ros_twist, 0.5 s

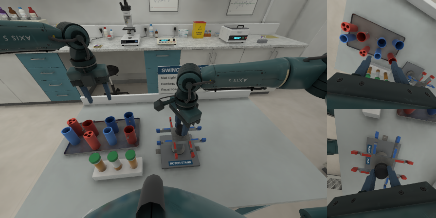R 402 -92 157, 0 0 -100, 91 41 0, 33. L 509 211 236, 0 0 -100, 22 -98 0, 57. Base. Camera 113 -6 521, 74 -5 -67, -7 -100 0

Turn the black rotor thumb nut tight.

right_twist: {linear: {x: 0.000, y: 0.000, z: 0.000}, angular: {x: 0.00, y: -0.02, z: 0.52}}
right_gripper: {position: 0.043}
left_twist: {linear: {x: 0.000, y: 0.000, z: 0.000}, angular: {x: 0.00, y: 0.00, z: 0.00}}
left_gripper: {position: 0.057}
cmd_vel: {linear: {x: 0.000, y: 0.000}, angular: {z: 0.000}}
